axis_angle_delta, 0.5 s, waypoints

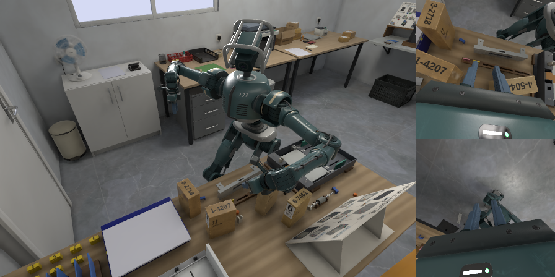R 295 -313 967, 0 0 -100, -76 -65 0, 26. L 437 372 985, -13 -67 -73, -98 19 -1, 34. Base. Camera 958 720 1673, -53 -59 -61, -73 68 -2

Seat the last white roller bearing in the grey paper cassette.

right position: 0.0 0.0 0.0
left position: 5.3 3.9 -14.5
base: 0.0 0.0 0.0
